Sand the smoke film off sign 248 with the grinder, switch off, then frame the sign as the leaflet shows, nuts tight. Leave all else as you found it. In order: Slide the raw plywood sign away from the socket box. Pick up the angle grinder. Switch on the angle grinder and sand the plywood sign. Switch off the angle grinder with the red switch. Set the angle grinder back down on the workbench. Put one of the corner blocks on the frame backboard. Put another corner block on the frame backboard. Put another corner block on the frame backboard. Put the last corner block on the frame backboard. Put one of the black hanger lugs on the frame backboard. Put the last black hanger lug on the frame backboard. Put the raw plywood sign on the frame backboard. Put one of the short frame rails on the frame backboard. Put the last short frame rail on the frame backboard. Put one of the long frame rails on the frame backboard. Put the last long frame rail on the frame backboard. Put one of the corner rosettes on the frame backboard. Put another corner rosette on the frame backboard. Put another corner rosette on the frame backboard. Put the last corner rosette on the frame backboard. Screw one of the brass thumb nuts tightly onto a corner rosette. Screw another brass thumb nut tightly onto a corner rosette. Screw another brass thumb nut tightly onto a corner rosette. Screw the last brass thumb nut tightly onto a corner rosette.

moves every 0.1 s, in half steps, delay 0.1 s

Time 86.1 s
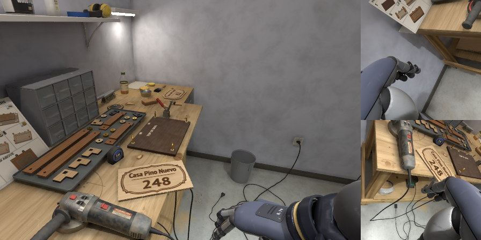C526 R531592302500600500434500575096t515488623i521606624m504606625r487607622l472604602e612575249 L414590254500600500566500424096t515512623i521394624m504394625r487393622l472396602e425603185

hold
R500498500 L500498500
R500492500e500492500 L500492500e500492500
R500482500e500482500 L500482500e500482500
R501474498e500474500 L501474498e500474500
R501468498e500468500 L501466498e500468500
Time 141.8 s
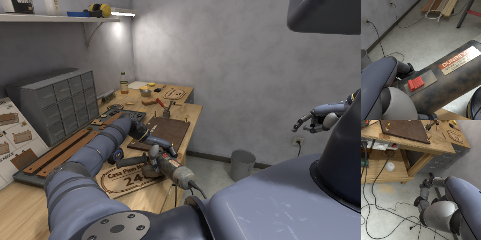C526 R609579385500600500445500584000t533578594i529610621m505540564r490538559l478537554e675531304 L488626400521588458411500455047t517487624i519422625m503426625r487424621l473409609e438586334

L454486469e468496472
L454488469e471496473
L451488470e472496471
L451488470498502499500e474494472
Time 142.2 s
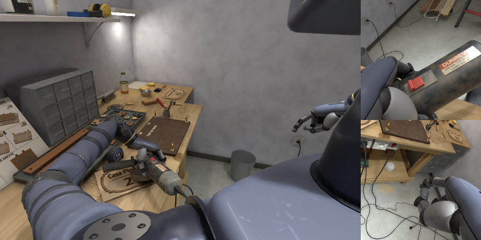C526 R610579385500600500445500584000t533578594i529610621m505540564r490538559l478537554e675532304 L479626394521588458411500455047t517487624i519422625m503426625r487424621l472409609e433587329

L453488471e475492470
L455488471e476490472
L453488471e475490468
L454488469e478494471
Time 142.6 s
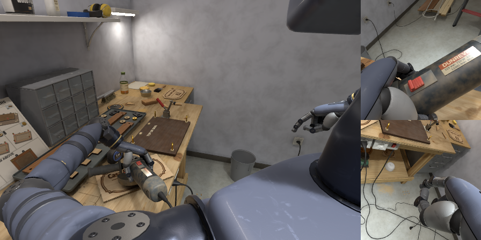C526 R609579385500600500445500584000t533578594i529610621m505540564r490538559l478537554e675531304 L468626388521588458411500455047t517487624i519423625m503426625r487424621l472409609e427586322

L454488469e480494472
L453488471e480490472
L457490472e481490474
L474490483e490494486
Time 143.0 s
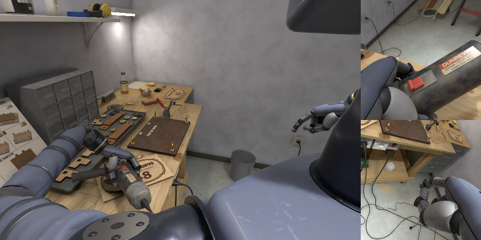C526 R609579385500600500445500584000t533578594i529610621m505540564r490538559l478537554e675531304 L457626381522588458411500455047t517487624i519423625m503426625r487424621l472409609e421585315

Le499496497
hold
hold
hold
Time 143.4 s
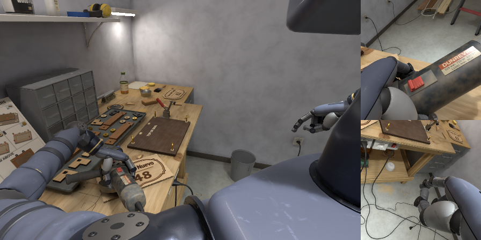C526 R609579385500600500445500584000t533578594i529610621m505540564r490538559l478537554e675531304 L455626380521588458411500455047t517487624i519422625m503426625r487424621l472409609e420585313

hold
hold
L481488487498500499500
L460488475
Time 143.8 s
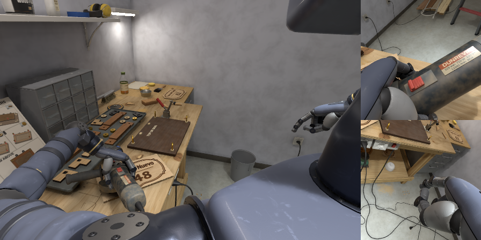C526 R609579385500600500445500584000t533578594i529610621m505540564r490538559l478537554e675531304 L454626379521588458411500455047t517487624i519422625m503426625r487424621l472409609e420585313

L449488469
L458488468
L485488465
L516488467
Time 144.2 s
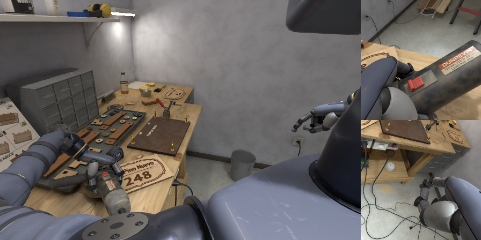C526 R609579385500600500445500584000t533578594i529610621m505540564r490538559l478537554e675531304 L445626373522588458411500455047t517487624i519422625m503426625r487424621l472409609e417584308

L539488492e498500493
L549488517e508500520
L553488531498502499500e515500531
L550490532e518504534
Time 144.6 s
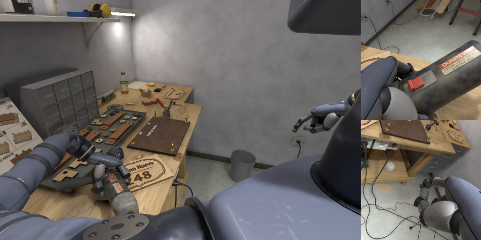C526 R609579385500600500445500584000t533578594i529610621m505540564r490538559l478537554e675532304 L453626372522588458411500455047t517487624i519422625m503426625r487424621l472409609e416584305

L549490530e520506534
L550490528e520506533
L551488529e520504533
L551488529e522502535
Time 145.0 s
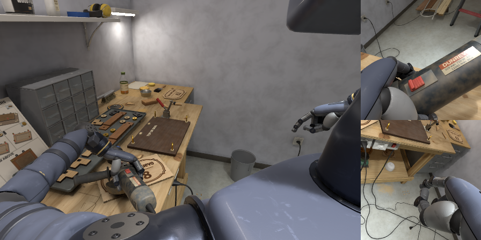C526 R609579385500600500445500584000t533578594i529610621m505540564r490538559l478537554e675531304 L463626379522588457411500455047t517487624i519422625m503426625r487424621l473409609e420586312

L550490528e522502533
L549490530498500499500e524500534
L549488530e527500537
L550488528e528500535
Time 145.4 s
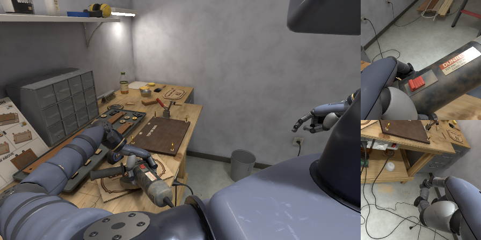C526 R609579385500600500445500584000t533578594i529610621m505540564r490538559l478537554e675532304 L474626386522588457411500455047t517487624i519422625m503426625r487424621l473409609e425587320

L550490528e528498535
L550490528e529498533
L550488528e532500535
L550488528e533498533
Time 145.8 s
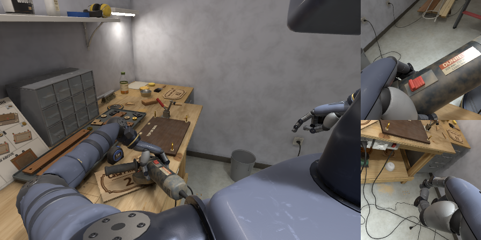C526 R609579385500600500445500584000t533578594i529610621m505540564r490538559l478537554e675531304 L485626392522587457411500455047t517487624i519422625m503426625r487424621l473409609e431588327

L549490530e536496536
L549490530e537494534
L550488528498502499500e539494533
L547488523e536492530
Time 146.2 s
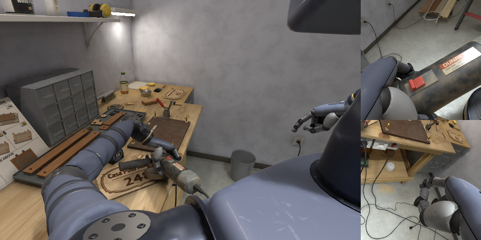C526 R610579385500600500445500584000t533578594i529610621m505540564r490538559l478537554e675531304 L496626399522587457411500455047t517487624i519422625m503426625r487424621l473409609e439588335

L539490499e513500507
L523490472e486506485
L492490463e471504473
L461488465e464500468
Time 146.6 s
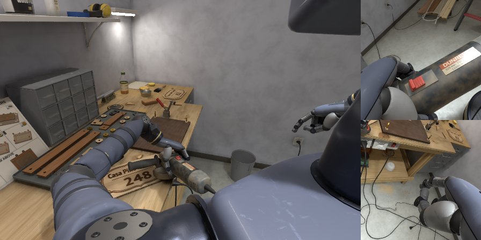C526 R610579385500600500445500584000t533578594i529610621m505540564r490538559l478537554e675532304 L503626397521587456410500456047t517487624i519422625m503426625r487424621l473409609e442588337

L449488469e463498466
L450488472e466496469
L453488471e468496470
L454488469e469496468
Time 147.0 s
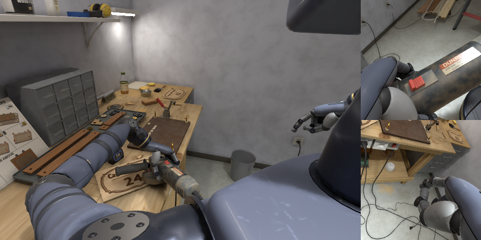C526 R609579385500600500445500584000t533578594i529610621m505540564r490538559l478537554e675531304 L492626391522587457411500455047t517487624i519422625m503426625r487424621l473409609e434589329

L454488469e471492469
L453488471496500499500e473490469
L452488473
L453490471
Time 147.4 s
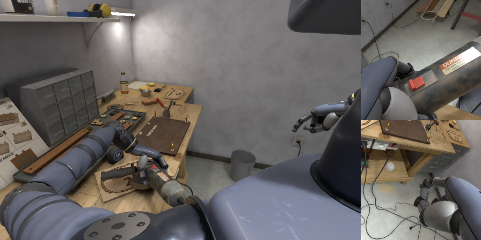C526 R609579385500600500445500584000t533578594i529610621m505540564r490538559l478537554e675532304 L481626384523587456411500455047t517487624i519422625m503426625r487424621l473409609e427588322

L453488471
L457490472
L474490483
hold
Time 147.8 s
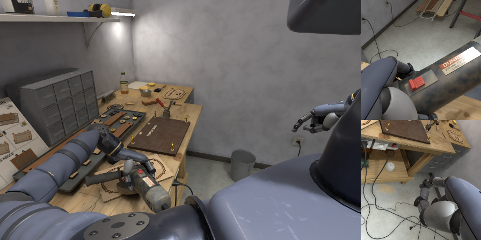C526 R609579385500600500445500584000t533578594i529610621m505540564r490538559l478537554e675532304 L471626378523587456411500455047t517487624i519422625m503426625r487425621l473409609e422587314

L502488501
hold
hold
hold
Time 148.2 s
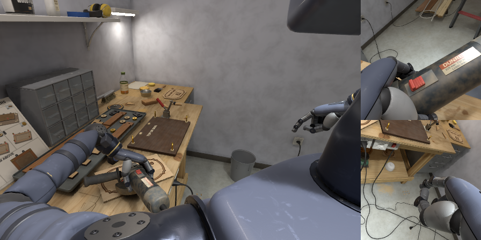C526 R610579385500600500445500584000t533578594i529610621m505540564r490538559l478537554e675532304 L471626378522587456411500455047t517487624i519422625m503426625r487425621l473409609e421587313

hold
R501498498 L502490501
L502490501
hold
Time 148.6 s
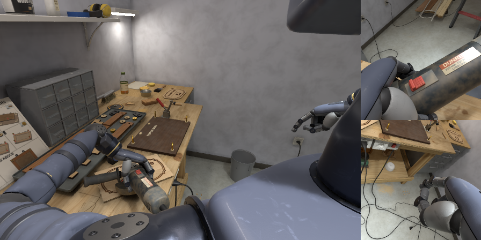C526 R609579385500600500445500584000t533578594i529610621m505540564r490538559l478537554e675532304 L471626378523587456411500455047t517487624i519422625m503426625r487425621l473409609e421587313

hold
hold
hold
L481490487r500503500l499502501
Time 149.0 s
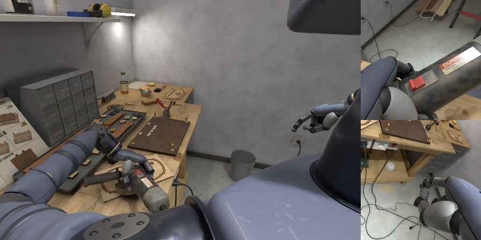C526 R609579385500600500445500584000t533578594i529610621m505540564r490538559l478537554e675532304 L471626378522587456411500455047t517487624i519422625m503426625r487425621l473409609e421587313

L460490475
L449490469
L452488468
L454488469e483486471
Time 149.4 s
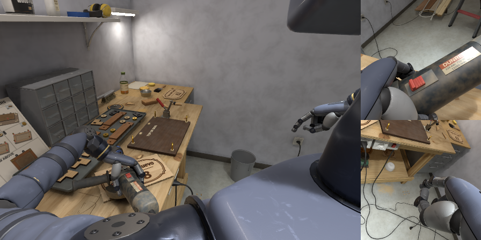C526 R609579385500600500445500584000t533578594i529610621m505540564r490538559l478537554e675532304 L462626373522587456411500455047t517487624i519422625m503426625r487425621l472409609e418587308

L455490471e483484471
L455490471e486486474
L459488471e488490475
L484488467e488490468
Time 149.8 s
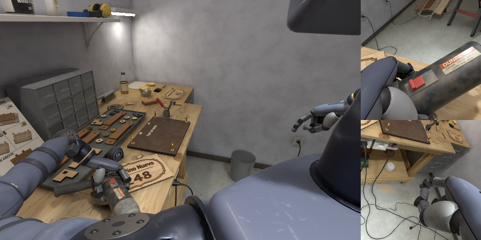C526 R609579385500600500445500584000t533578594i529610621m505540564r490538559l478537554e675532304 L451626366523587456411500455047t517487624i519422625m503426625r487425621l472409609e414584301

L514490467e490494473
L537488490e501502498
L549490517e509506522
R504502499 L552490533t501466492r501504499l501502501e515510537
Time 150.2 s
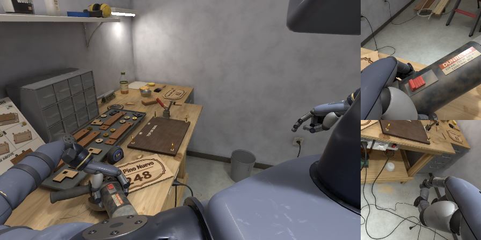C526 R609579385500600500445500584000t533578594i529610621m505540564r490538559l478537554e675532304 L455626362523587456411500455047t517487624i519422625m503426625r487425621l472409609e413583296

L551490535e516510538
L551490531496502499500e518508538
L550490528e519508536
L550488528e518506534
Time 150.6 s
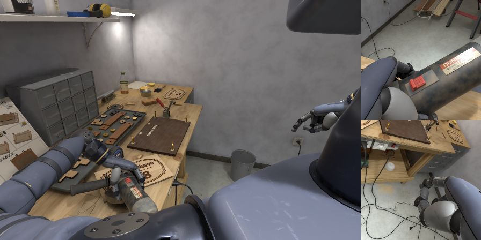C526 R609579385500600500445500584000t533578594i529610621m505540564r490538559l478537554e675531304 L466627369523586455411500455047t517486624i519422625m503426625r488426621l473410609e416586304

L551490529e520508534
L551490531e522508535
L549490530e523506536
L549488530e523502536
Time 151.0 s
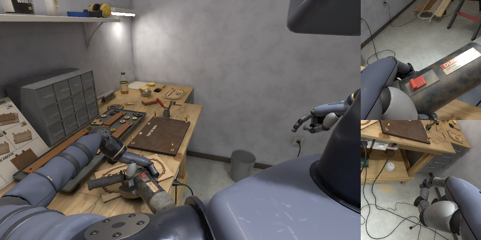C526 R609579385500600500445500584000t533578594i529610621m505540564r490538559l478537554e675532304 L477627375523586455411500455047t517487624i519422625m503426625r488426621l473410609e421588312

L549490530r500503500l499501501e525502536
L550490528e527504537
L550488528e527502533
L549488530e528498535
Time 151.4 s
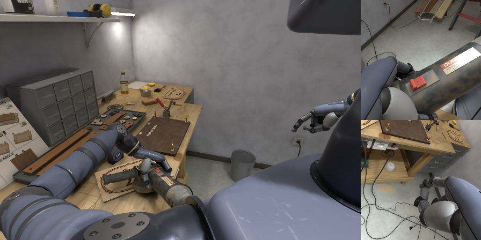C526 R609579385500600500445500584000t533578594i529610621m505540564r490538559l478537554e675532304 L489627383522586455411500455047t518487624i519422625m503426625r488426621l472410609e428590322

L549490530e532500537
L550490528e532500535
L550488528e532496535
L549488530e536496536
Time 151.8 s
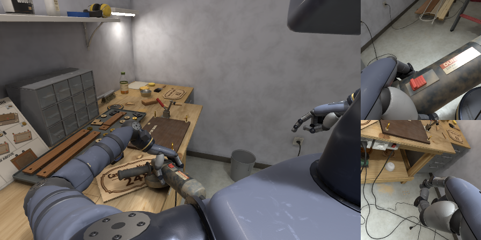C526 R609579385500600500445500584000t533578594i529610621m505540564r490538559l478537554e675532304 L498627388523586455411500455047t518487624i519422625m503426625r488426621l472411609e433590328

L546490525e532498528
L539490499e512500508
L523490472e489504488
L492490463498500499500e475504474
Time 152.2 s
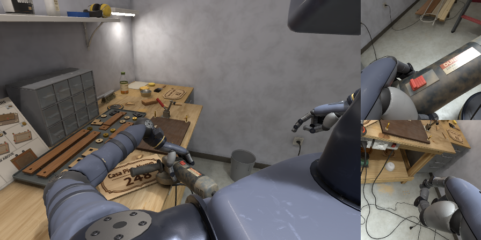C526 R610579386500600500445500584000t533578594i529610621m505540564r490538559l478537554e675532304 L508627391522586455411500455047t518487624i519422625m503426625r488426621l472410609e439591333

L461488465e467498467
L449488469e464494464
L449490471e466494465
L452488473e468494465
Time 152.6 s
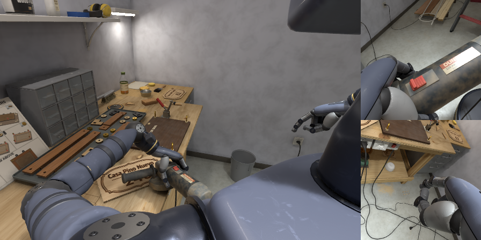C526 R609579385500600500445500584000t533578594i529610621m505540564r490538559l478537554e675531304 L500627383523586455411500455047t518487624i519422625m503426625r488426621l472411609e433591327

L457488472t499466492r500503499l499500500e473494469
L474488483e483494481
L492488493498502499500e495494496
L502488501t500466492r500504500l501501500e501496503
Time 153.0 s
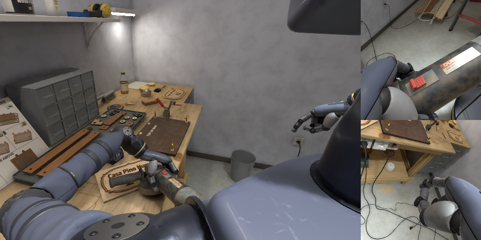C526 R609579385500600500445500584000t533578594i529610621m505540564r490538559l478537554e675532304 L492627379523586455411500455047t518487624i519422625m503426625r487427621l471410609e427591320

Le501496503
hold
hold
Lr501505499l500499500
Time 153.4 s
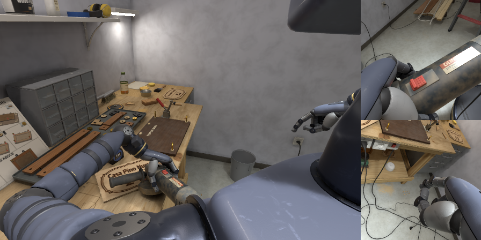C526 R609579385500600500445500584000t533578594i529610621m505540564r490538559l478537554e675531304 L492627379523586454411500455047t519487624i519422625m503426625r487428622l472412609e427591320

L493490495
L474490484
L458488475
L452488468
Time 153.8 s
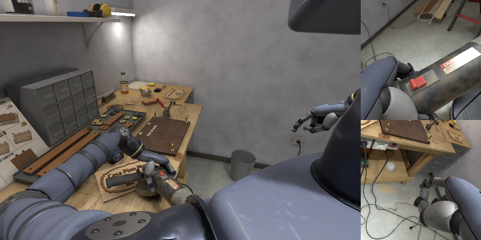C526 R610579385500600500445500584000t533578594i529610621m505540564r490538559l478537554e675531304 L487627376523586454411500455047t518487624i519422625m503426625r488428622l472410609e424590316

L452488468
L451490470e475486464
L453488471e476484466
L453488471e478486465
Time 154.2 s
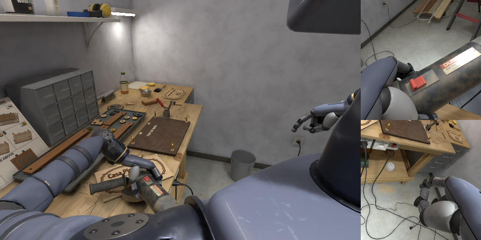C526 R609579385500600500445500584000t533578594i529610621m505540564r490538559l478537554e675531304 L477627370523586455411500455047t518487624i519422625m503426625r488428622l472410609e420589309

L453488471e480486466
L453490471e482484468
L453490471e483486469
L455488471l499502501e484486467
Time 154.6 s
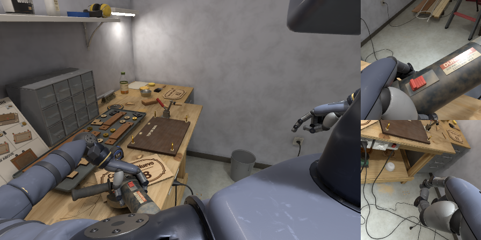C526 R609579385500600500445500584000t533578594i529610621m505540564r490538559l478537554e675532304 L466627363523586454411500455047t518487624i519422625m503426625r488428622l472410609e415586301

L455488471e485484469
L453488471e487484470
L464488470498500499500e489486471
L493490466e490488469
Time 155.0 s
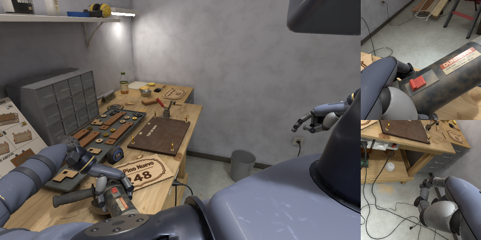C526 R609579385500600500445500584000t533578594i529610621m505540564r490538559l478537554e675532304 L456626357523586454411500455047t517487624i519422625m503426625r488428622l471410609e412583294

L522488474497502501500e494492481
L542490500e504504508
L549490524r500505499l502501500e510512527
L552490533498500499500e513514536
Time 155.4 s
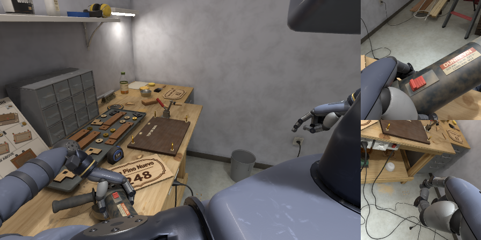C526 R609579385500600500445499584000t533578594i529610621m505540564r490538559l478537554e675531304 L461626354523586454411500455047t517487624i519422625m503426625r488428622l471410609e411583290

L550490532e514512539
L549490530l499502501e515512537
L550490528e516512539
L551490529e518512540
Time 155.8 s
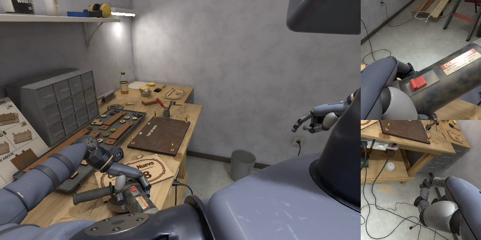C526 R609579385500600500445500584000t533578594i529610621m505540564r490538559l478537554e675531304 L471627361523585454411500455047t517487624i519422625m503426625r487428622l472410609e414586298

L551490531l499501500e520510539
L549490530e521508541
L549490530e522508540
L549490530e524508540
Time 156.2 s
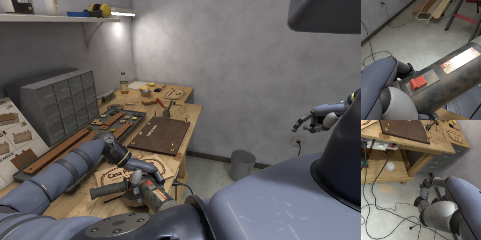C526 R609579385500600500445500584000t533578594i529610621m505540564r490538559l478537554e675531304 L482627367523585453411500455047t519487624i519422625m503426625r487429622l471412610e419589307

L549490530e524506540
L550490528498502499500e526506541
L551490529e528506540
L551490531e529504538
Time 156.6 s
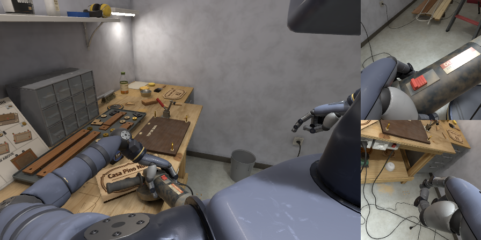C526 R609579385500600500445500584000t533578594i529610621m505540564r490538559l478537554e675532304 L493627374523585453411500455047t519487624i519422625m503427625r487429622l471412610e424591316

L549490530e529502538
L547490529498500499500t498466492l500498499e531500538
L550490528e534500537
L550490528e535500538
